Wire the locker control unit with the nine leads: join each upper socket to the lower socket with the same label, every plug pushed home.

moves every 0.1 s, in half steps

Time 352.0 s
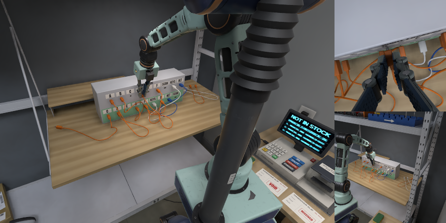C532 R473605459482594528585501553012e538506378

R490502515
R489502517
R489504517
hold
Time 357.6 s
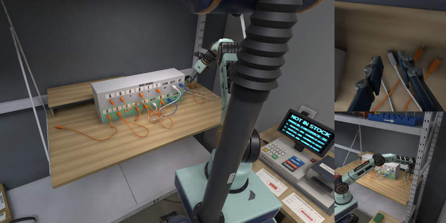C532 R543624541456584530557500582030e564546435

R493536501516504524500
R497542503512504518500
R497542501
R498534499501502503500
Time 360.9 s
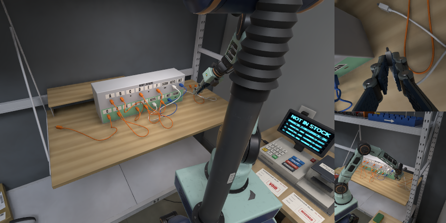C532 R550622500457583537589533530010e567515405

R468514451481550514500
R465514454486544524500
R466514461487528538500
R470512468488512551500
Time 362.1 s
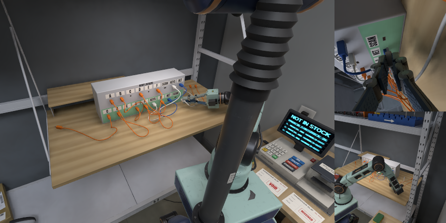C532 R534628485404521521522598500010e592539423

R478512496495488528500
R480514501498494516500
R487508501
hold
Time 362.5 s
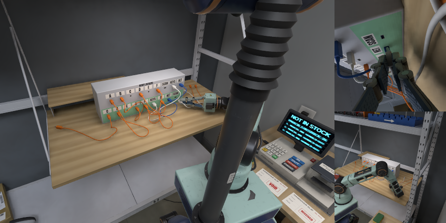C532 R530630484401507515507600498010e595550428

hold
R500502500
R497500501
R490498513
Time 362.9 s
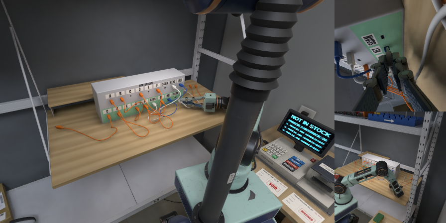C532 R530630484401508515508600498010e594549428

R483494526502502501500
R483496526
R488498519
R490500513e486502507
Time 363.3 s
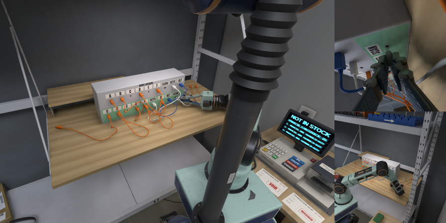C532 R527629489402507516507600499010e593551430

R493500512
R493500512
R490500513
R490500513
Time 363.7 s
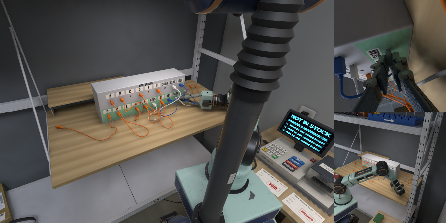C532 R526629491401507515507600499010e591551431

hold
hold
R490500513
R488500519
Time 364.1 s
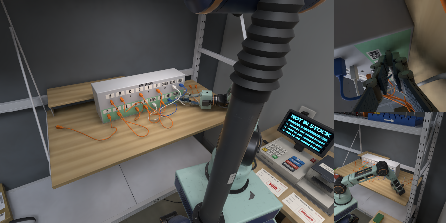C532 R525629491401507515507600499010e591552431

R485500520
R485500520
hold
hold
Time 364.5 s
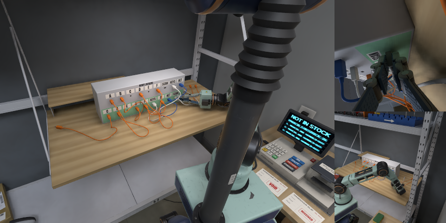C532 R525629492401507514507600499010e591553432

hold
R493500506
R499500497
R501500496
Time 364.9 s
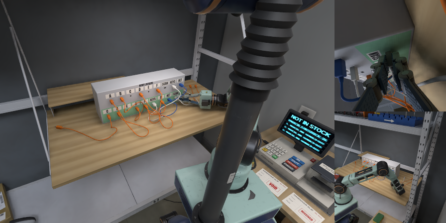C532 R525629492402507516507600499010e591552431

R501500496
hold
hold
R501500496500498500520
hold
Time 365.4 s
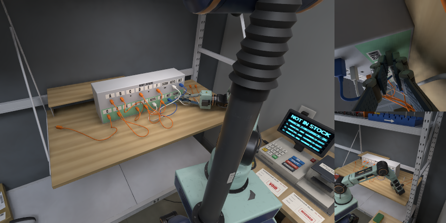C532 R525629492402507516507600499011e591551431

R501500498
hold
hold
hold
R512500498
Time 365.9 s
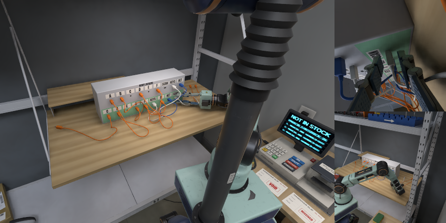C532 R525629491401507515507600499030e591552431

R529498497
R538492496500504494500
R536484497502506484500
R527482498506510470500
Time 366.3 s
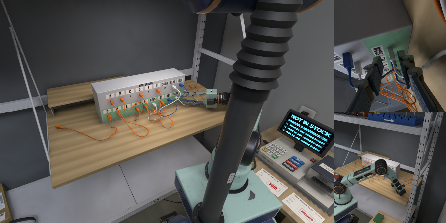C532 R533627490403515519516599500030e592547428

R519490501506516457500
R516490504508518449500
R519488506507518445500
R526486506507516445500
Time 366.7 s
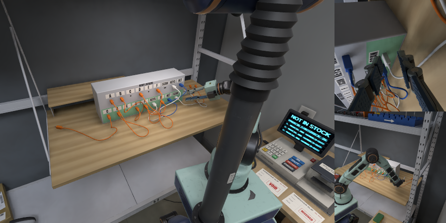C532 R537625491419548533551586500030e582526415

R533484509509512445500
R542478513510506444500
R553472517511502442500
R565466526512498444500
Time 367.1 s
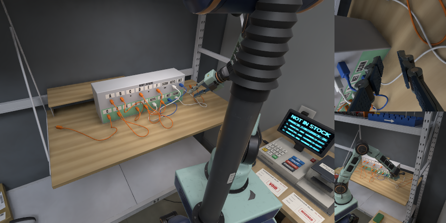C532 R547619494447574540582557503030e569513401

R574462536510492448500
R571466554507490451500
R552476575506490453500
R528490591505492450500
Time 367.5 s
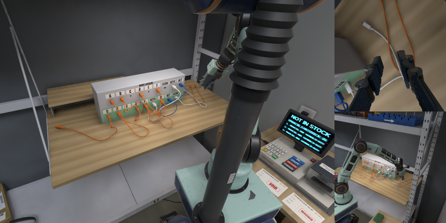C532 R561612507474587542596524511030e563512400

R504504598503494449500
R482512598503496456500
R471516598503502467500
R466522594
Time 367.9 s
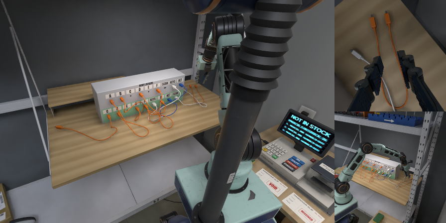C532 R558614528498591542599496513030e550521414

R463524593500502500500
R465526587500500506500
R467528577500498506500
R474526560500498504500
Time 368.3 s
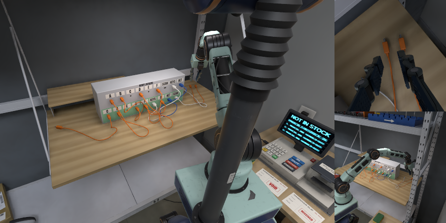C532 R551619546495591541599499513030e548538429

R483524543
R490518524501500503500
R494508509
R499502502
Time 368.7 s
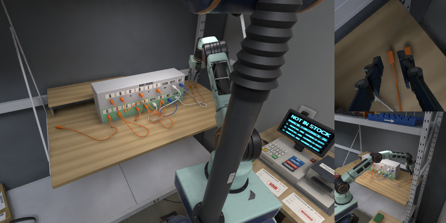C532 R549622551494591541599500513030e549546435

hold
hold
R497522503500502500500
R494542509500504500500
R495552507
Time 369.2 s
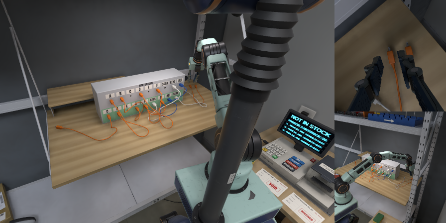C532 R549626551495591541599500512030e548548436

R499544504
R498536499
R500526500
R500516500
